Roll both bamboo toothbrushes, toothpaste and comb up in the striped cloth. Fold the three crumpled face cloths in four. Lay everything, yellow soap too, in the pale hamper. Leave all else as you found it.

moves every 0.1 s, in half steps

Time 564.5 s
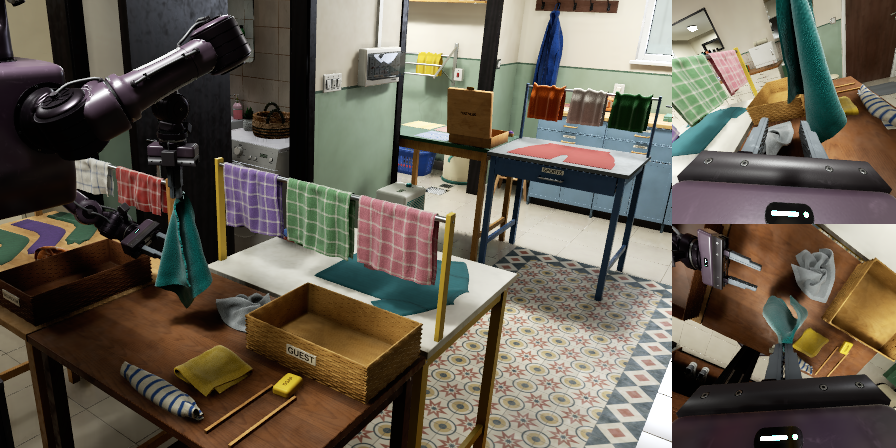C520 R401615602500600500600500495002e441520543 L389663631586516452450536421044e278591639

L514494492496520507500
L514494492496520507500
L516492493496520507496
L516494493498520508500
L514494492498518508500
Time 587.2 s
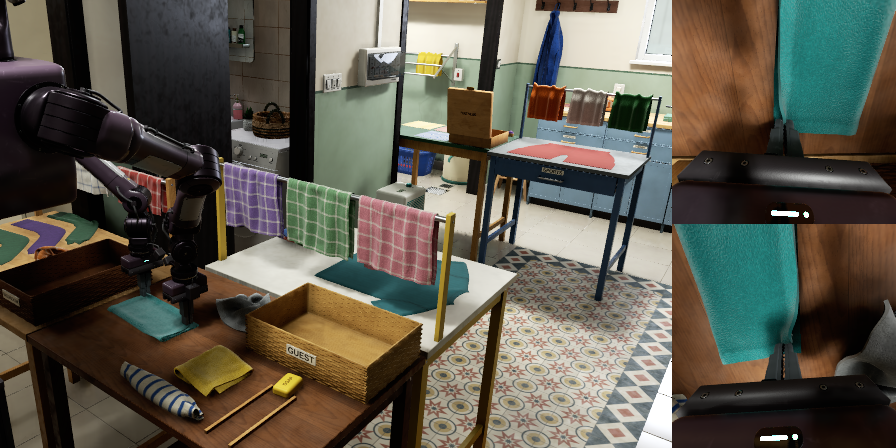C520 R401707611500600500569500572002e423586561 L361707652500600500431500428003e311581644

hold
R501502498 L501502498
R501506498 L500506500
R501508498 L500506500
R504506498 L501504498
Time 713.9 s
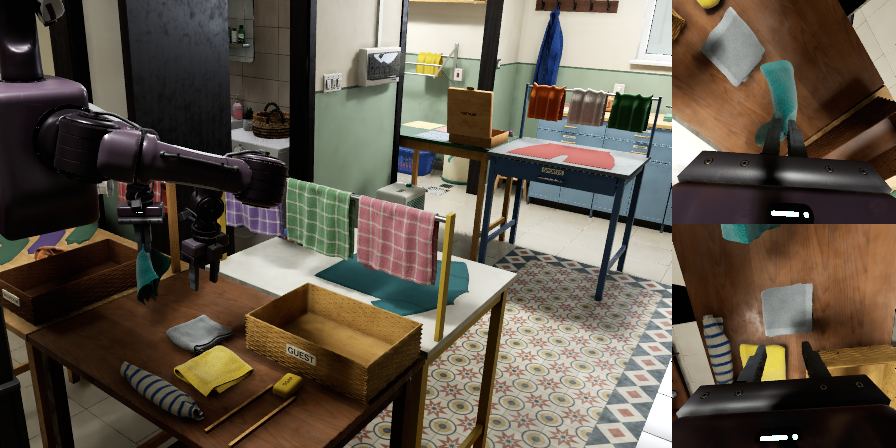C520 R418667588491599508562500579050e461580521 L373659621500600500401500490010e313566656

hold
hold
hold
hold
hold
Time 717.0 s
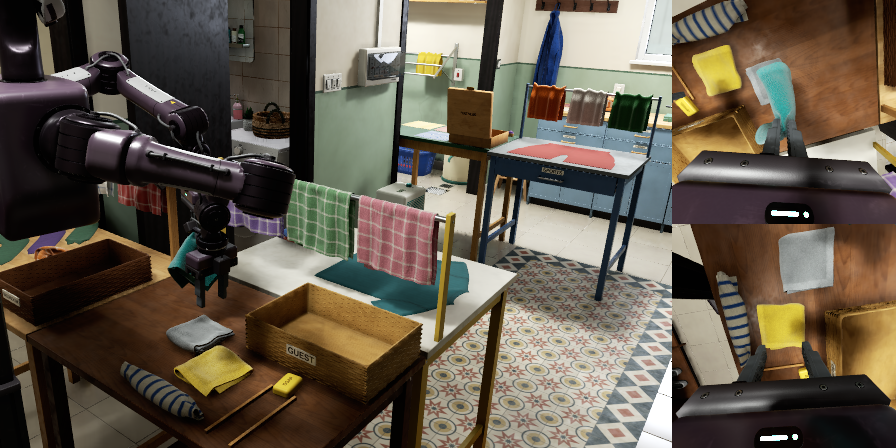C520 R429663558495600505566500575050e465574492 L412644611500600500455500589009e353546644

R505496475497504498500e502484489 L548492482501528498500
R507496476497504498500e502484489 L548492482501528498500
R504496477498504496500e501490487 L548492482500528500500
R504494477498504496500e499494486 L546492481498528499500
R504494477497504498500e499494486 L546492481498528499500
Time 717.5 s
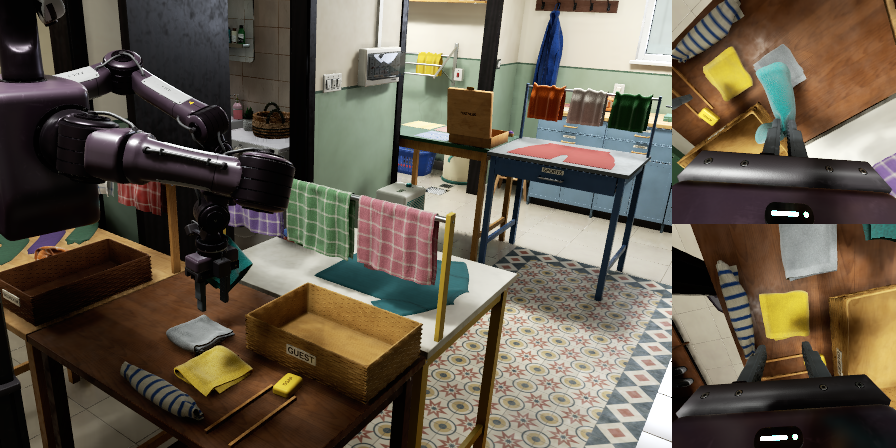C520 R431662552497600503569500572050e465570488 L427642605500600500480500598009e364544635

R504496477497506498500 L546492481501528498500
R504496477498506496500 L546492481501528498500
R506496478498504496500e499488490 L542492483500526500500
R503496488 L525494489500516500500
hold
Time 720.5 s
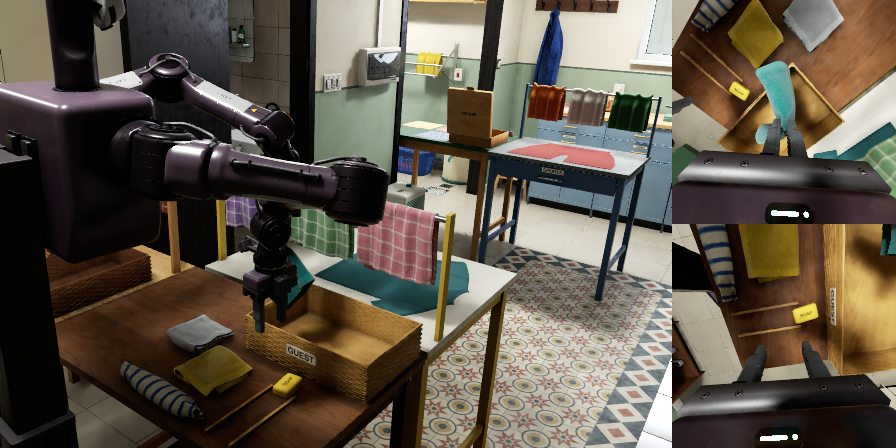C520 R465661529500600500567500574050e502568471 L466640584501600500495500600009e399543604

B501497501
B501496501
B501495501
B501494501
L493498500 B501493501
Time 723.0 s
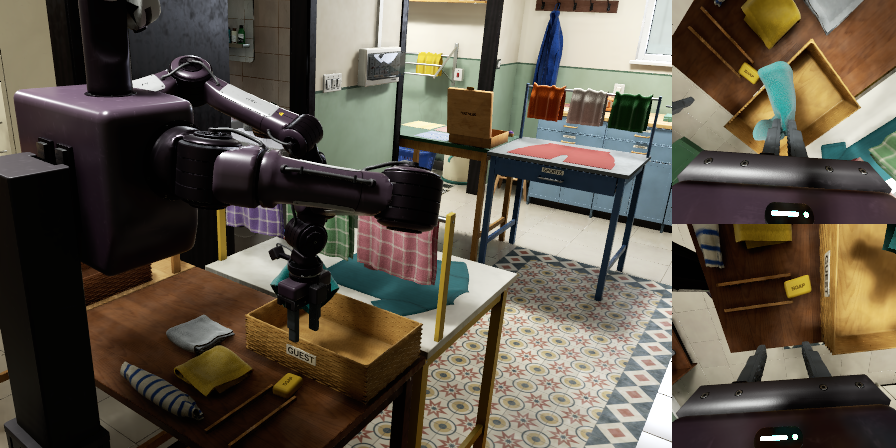C520 R483661521500600500564500577050e522568463 L482640576500600500491500600009e414544592

B501493502
B501494501
B501495501
B501496501
B501497501
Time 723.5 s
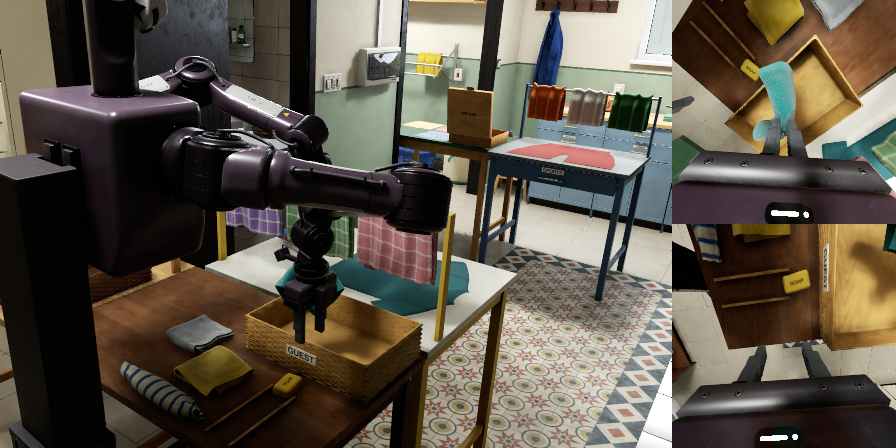C520 R486661520499600500563500577050e525568462 L485640574500600500490500600009e417544591

B500498501
hold
hold
hold
hold
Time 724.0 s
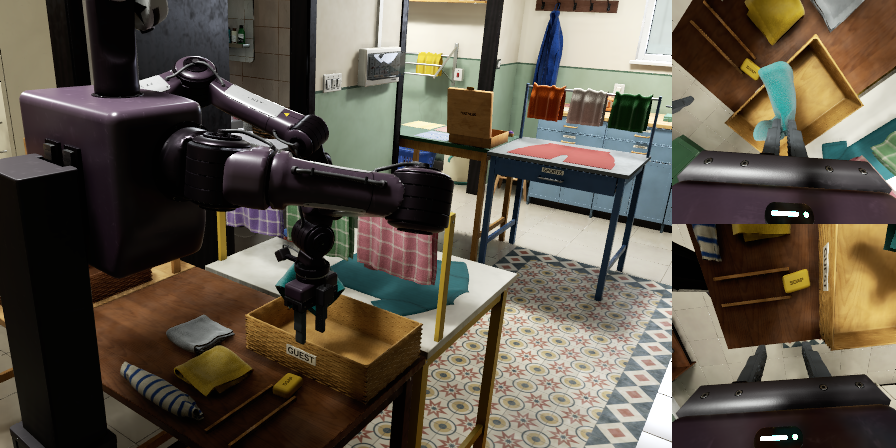C520 R486661519500600500563500578050e526568462 L485640574500600500490500599009e417544591

hold
hold
hold
hold
hold
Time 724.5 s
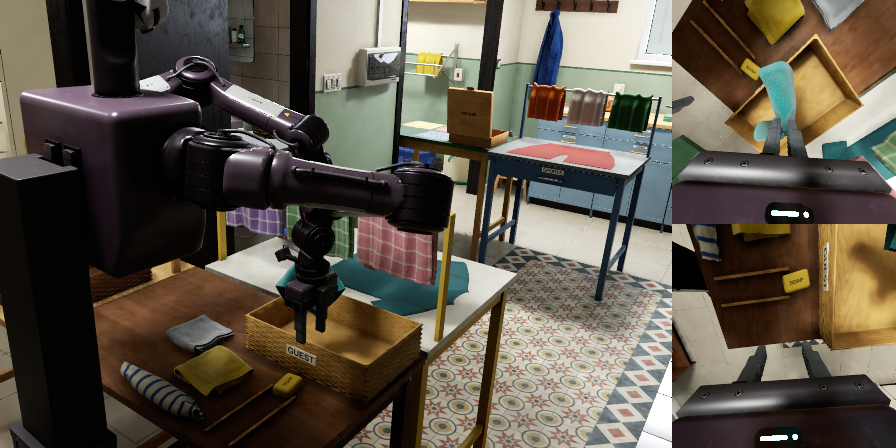C520 R486661519499600500563500577050e526568462 L485640574500600500490500599009e417544590

hold
hold
hold
hold
hold
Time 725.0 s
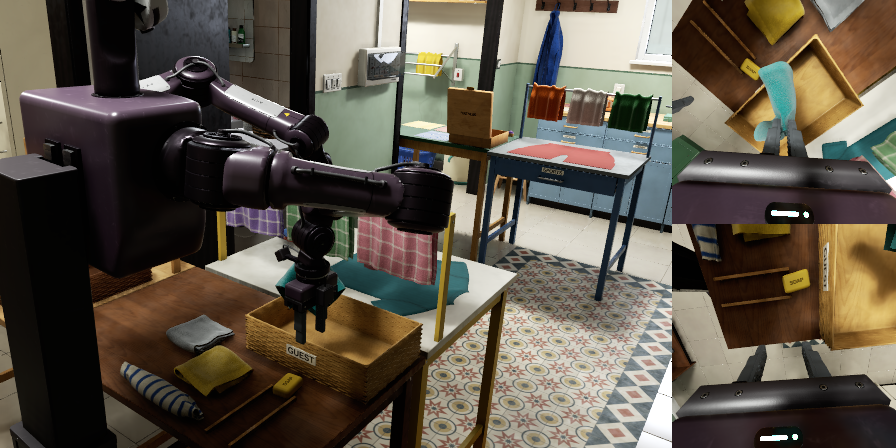C520 R486661520500600500563500577050e526568462 L485640574500600500490500599009e417544591

hold
hold
hold
hold
hold
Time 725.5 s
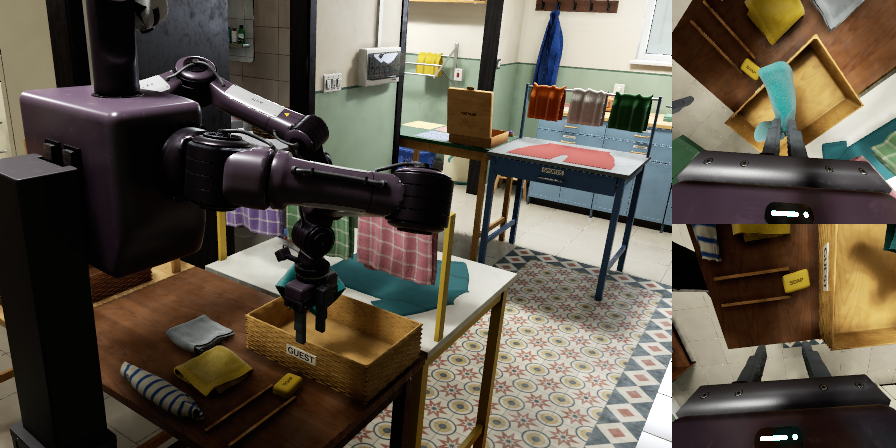C520 R486661520500600500563500577050e526568462 L485640574500600500490500599009e417544591

hold
hold
hold
L508498493
L520498489500498500500
L524500486500496500500
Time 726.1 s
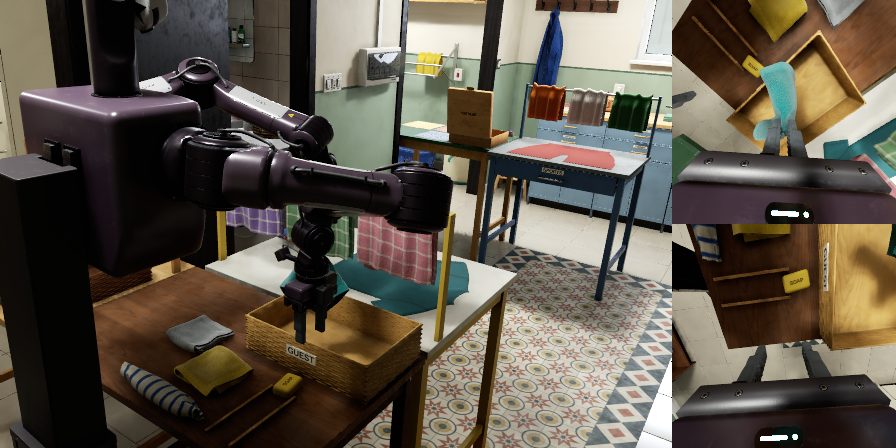C520 R486661520500600500563500577050e526568462 L489640573500600500489500599009e419544588

L521500487
L511500493
L501498498
hold
hold
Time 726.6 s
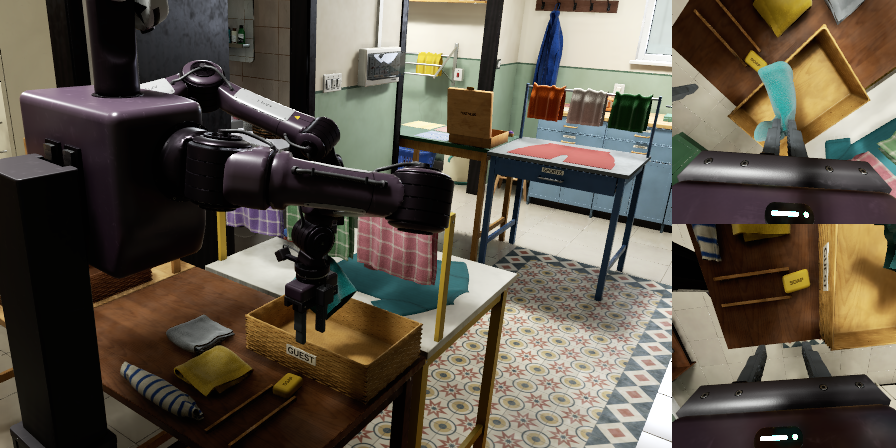C520 R486661520500600500563500577050e526568462 L491641572500600500488500599009e422545585

hold
L497498498
R498502499 L497502498
R498512499e500514500 L497512498e506516494
R496528500e499530502 L496528500e506532494
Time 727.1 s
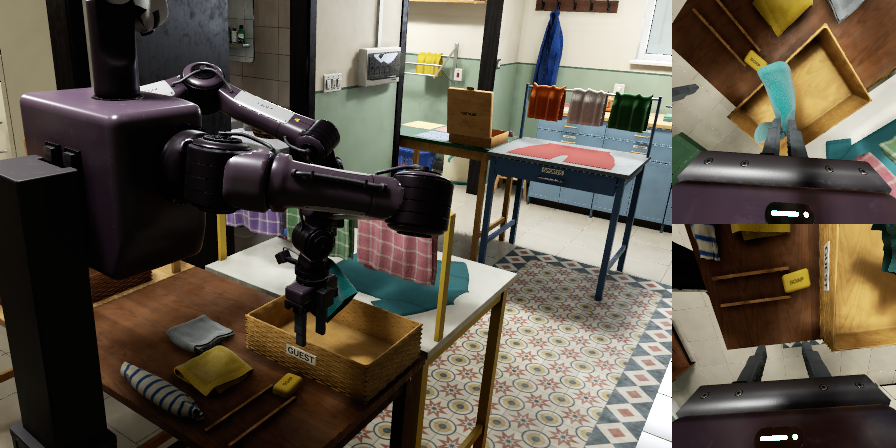C520 R486664519500600500563500577050e525570462 L491643571500600500488500599009e422546585

R496540500e501540503 L496540500e505544496
R497550501e501546503 L497550501e505550496
R497548501e499546502 L497548501e505550496
R497538498e500540500 L496536500e505542496
R497536498e500538500 L494534499e505540496
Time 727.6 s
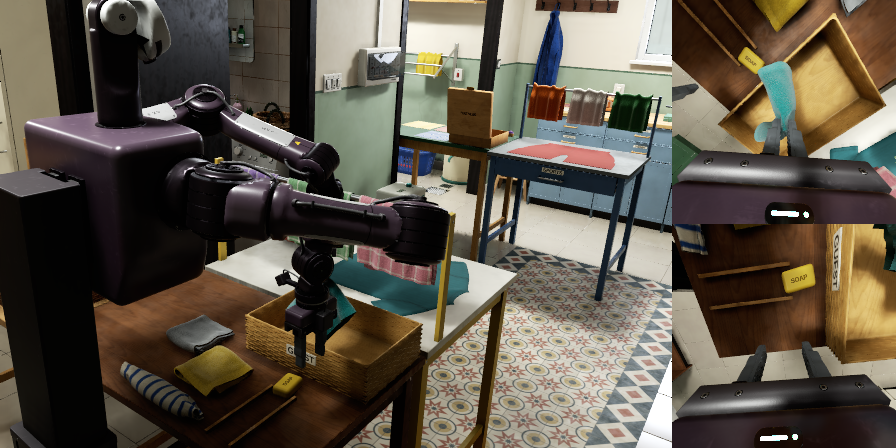C520 R486676520499600500563500577050e525581463 L492655572500600500488500599009e422558585

R497536498e500538500 L494536499e505542496
R497534501e499538502 L496536500e505542496
R497532501e500534500 L497532501e505538496
R497530501e502530501 L497528501e505534496
R498530499e502532501 L497530498e503534495
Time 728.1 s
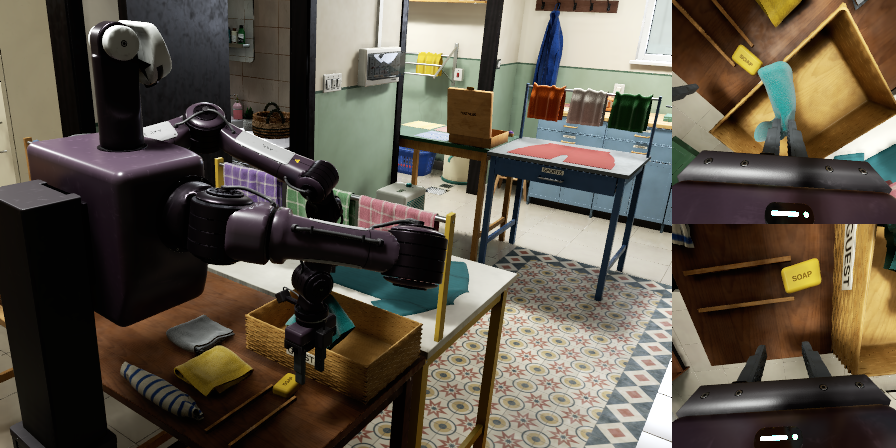C520 R486685520499600500563500577050e525591463 L492664572500600500488500599009e422568585

R497526498e500534500 L497528498e503536495
R497516498e500526500 L496516500e502528497
hold
hold
hold
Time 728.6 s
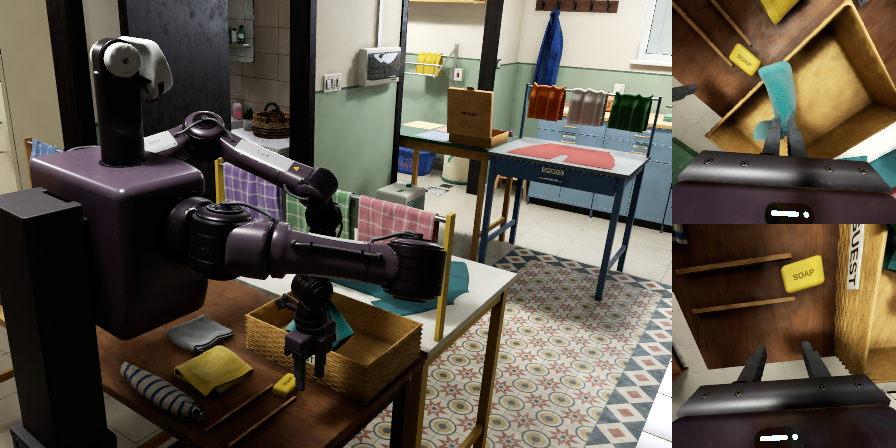C520 R486689519500600500563500577050e526596462 L491668572500600500488500599009e422573585

hold
hold
hold
hold
hold
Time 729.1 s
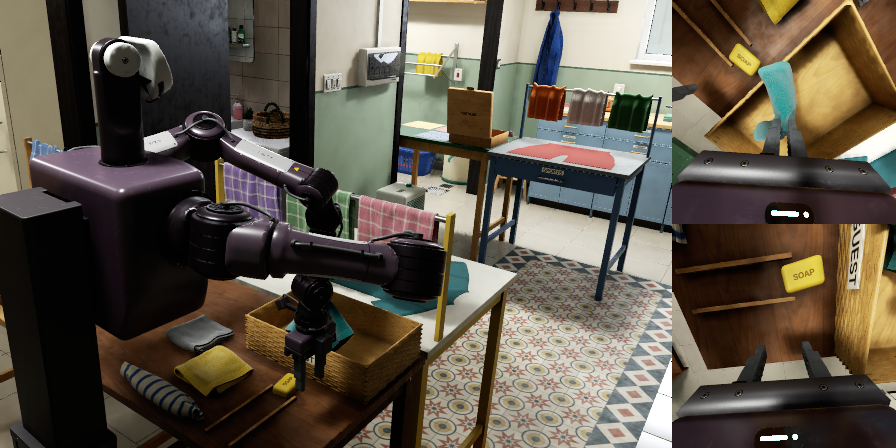C520 R486689519500600500563500577050e526596462 L491669572500600500488500599009e422573585

hold
hold
hold
hold
hold
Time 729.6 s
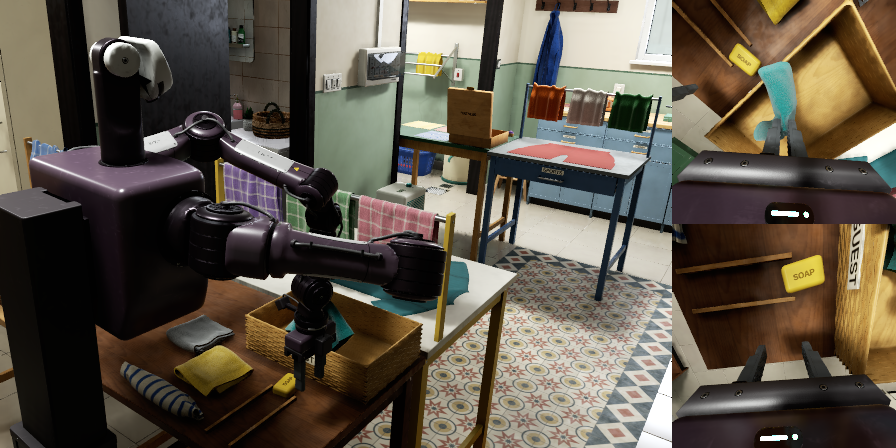C520 R486689519500600500563500577050e526596462 L491669572500600500488500599009e422573585

hold
hold
L495502509
L494508518
L494510522500498500500
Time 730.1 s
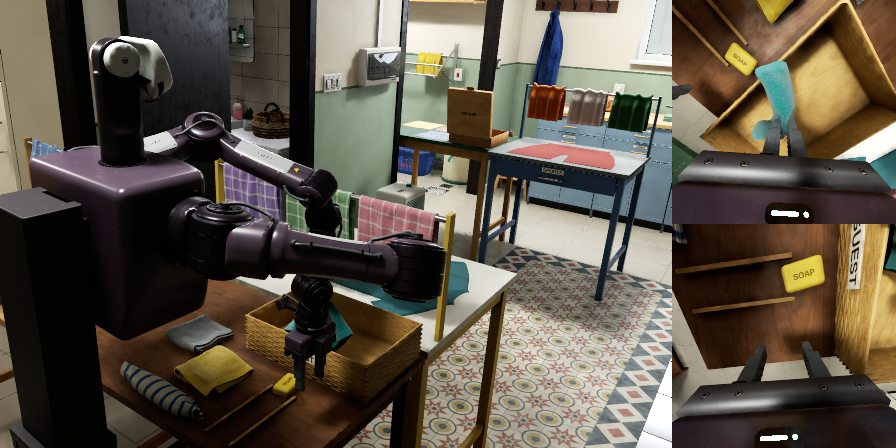C520 R486689519500600500563500577050e526596462 L491670574500600500488500599009e421573586

L494508522
L495508525
L495512529
L492512530
L492510530
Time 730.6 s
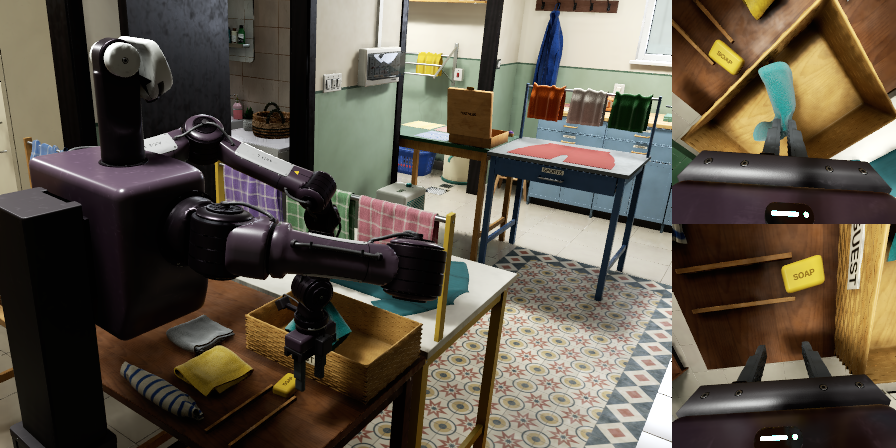C520 R486689519500600500563500577050e526596462 L490673582500600500488500599009e420575588

L493510533
L494512531
L493512528
L492512525
L493514524
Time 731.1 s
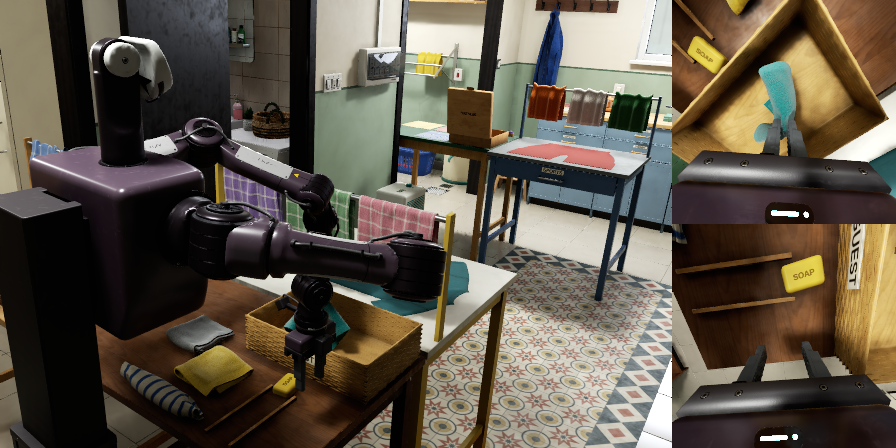C520 R486689519500600500563500577050e526596462 L489677590500600500488500599009e419578590

L495512525
L495512525
L492512525
L492514525
L493514524
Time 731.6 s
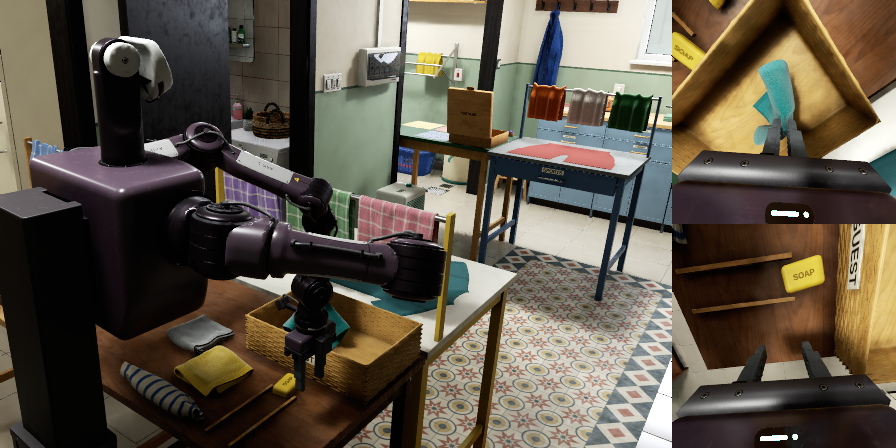C520 R486689519500600500563500577050e526596462 L488681597500600500488500599009e419580591

L493518524
L493522524
L493526524
L493526524
L494526522
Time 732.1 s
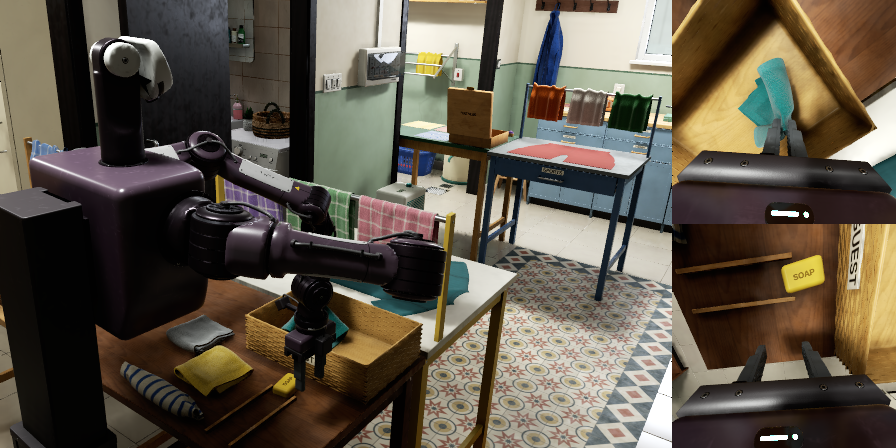C520 R486689519500600500563500577050e526596462 L488688604500600500488500599009e420585591

L494526522e508538493
L493524519
L494522515
L495522513
L495522513e511536485
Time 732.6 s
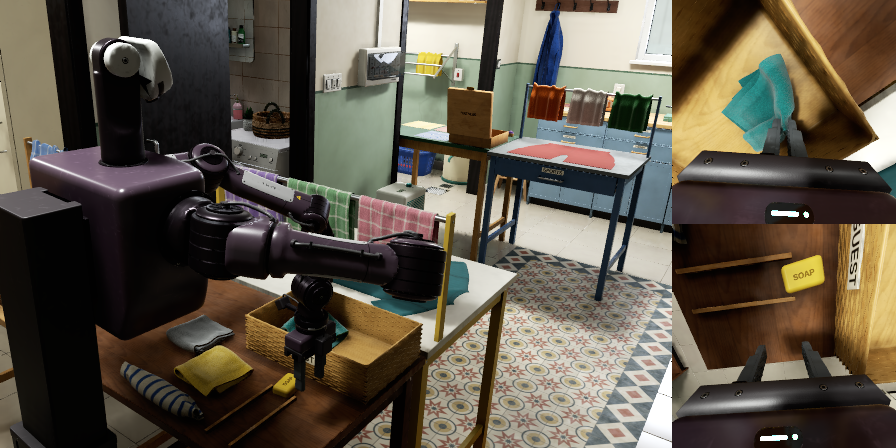C520 R486689519500600500563500577050e526596462 L487695609500600500488500599009e421592589

L495522513
L493524512
L494524510
L495522509
L493522508
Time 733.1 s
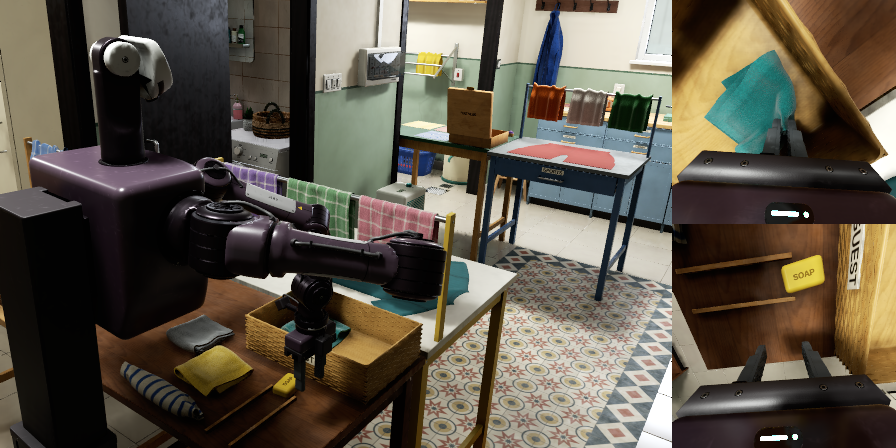C520 R486689519500600500563500577050e526596462 L487702613500600500488500599009e423600586

L493520508
L495512504
hold
hold
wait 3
L492498498
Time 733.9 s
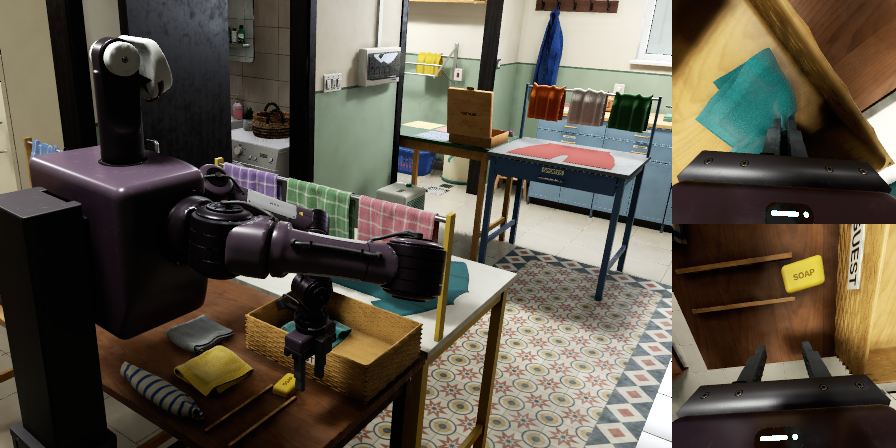C520 R486689519500600500563500577050e526596462 L487705614500600500488500599009e424603584

hold
L492498498
hold
hold
L494482490
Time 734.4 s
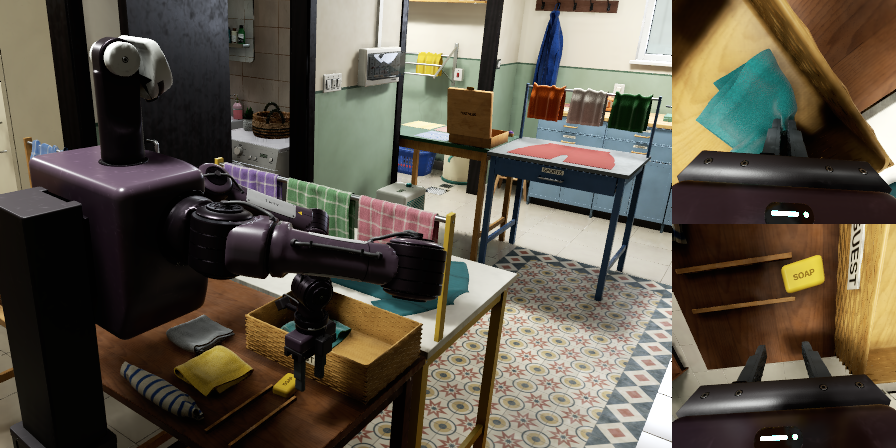C520 R486689519500600500563500577050e526596462 L487705614500600500488500599009e423603584

L496466479
L496458475
L496460475502500501500
L498462476
L497462477
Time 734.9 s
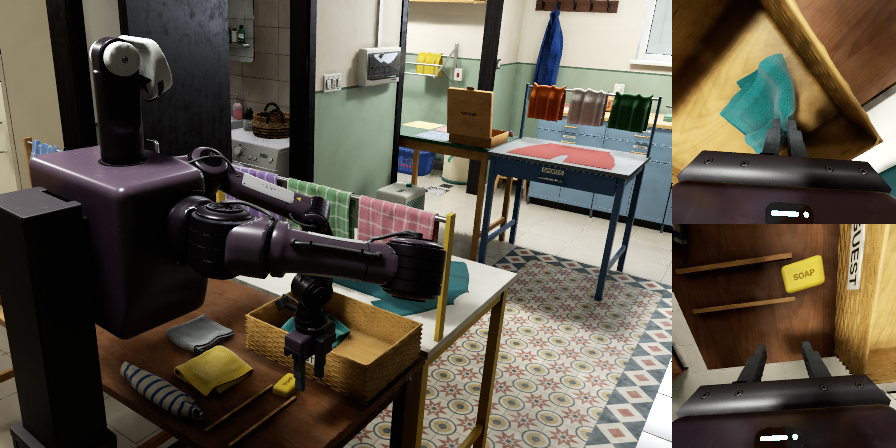C520 R486689519500600500563500577050e526596462 L487696608500600501488499599009e420594590

L498462476498496499500
L498464476500490500500
L498464476499488502500
L499462474499488502500
L499462474500488500500
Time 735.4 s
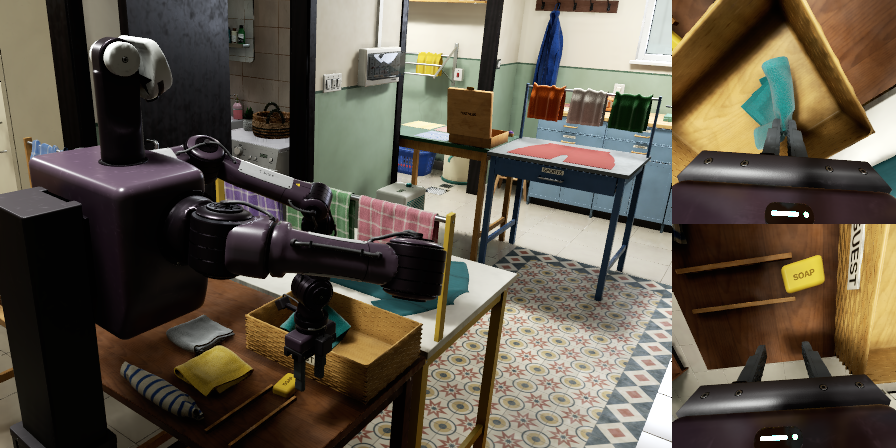C520 R486689519500600500563500577050e525596462 L488685601499600500480500598009e419587592

L498462476500488500500
L500462477500488500500
L498464476500488500500
L500462477500488500500
L499466478500488500500
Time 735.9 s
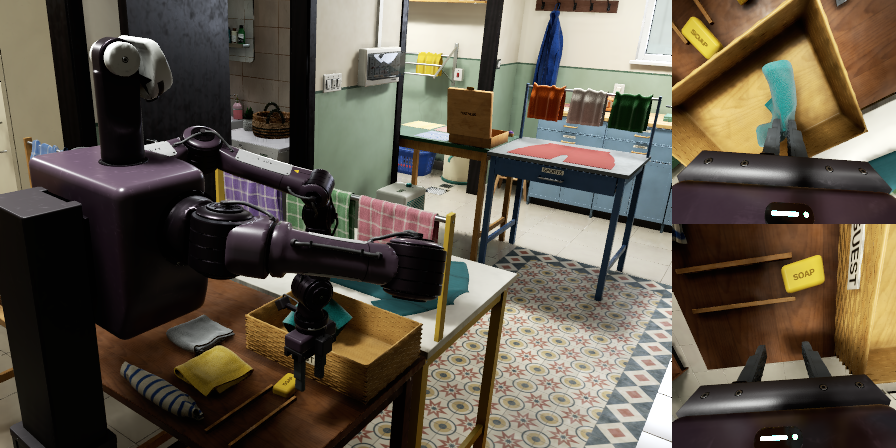C520 R486689519500600500563500577050e526596462 L488675595499600501470499595009e418582592

L497478485
hold
hold
L498500499500498500500
hold
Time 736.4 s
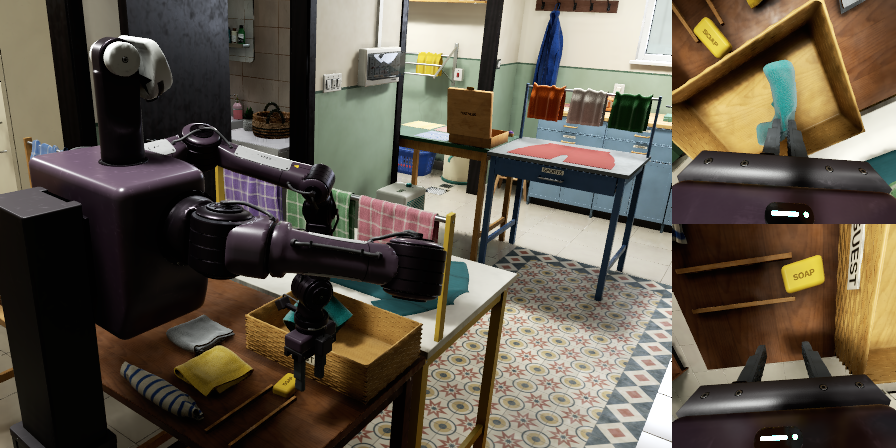C520 R486689519500600500563500577050e526596462 L489672593499600501467499594009e418581592

hold
L496498500
hold
L496498502
hold
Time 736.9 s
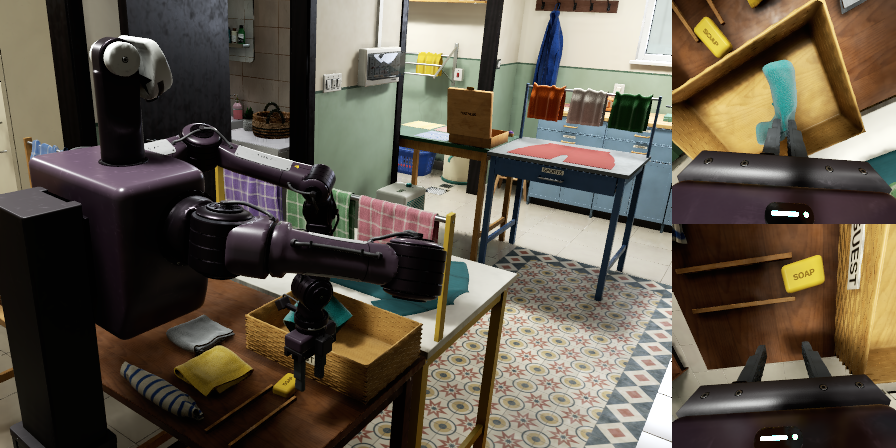C520 R486689519500600500563500577050e526596462 L489672593499600501467499594009e418581592

hold
hold
R497494501 L496494500e507492492
R497484501e501488503 L496484500e506482494
R496470500e499472502 L496470500e505474496
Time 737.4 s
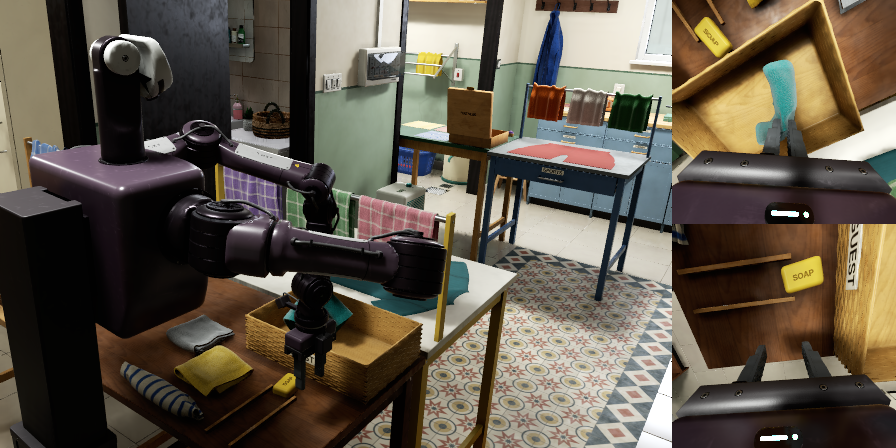C520 R486688520499600500563500577050e526595462 L489671593499600500467499594009e418578592

R497458498e499460502 L496456500e505462496
R498448499e500452500 L496446500e505454496
R498444499e500452500 L497444498e503452495
R497450501e501456503 L497452498e505460496
R496456500e501460503 L496458500e505464496
